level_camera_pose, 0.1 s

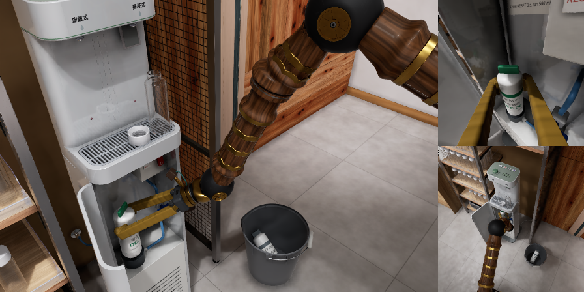R -287 817 738, -88 47 -1, -2 -1 100, 63. Camera 1403, 0 59 81, 100 0 0
R428704435412547499498499600063

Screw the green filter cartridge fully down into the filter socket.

R428704435413547511512499599054
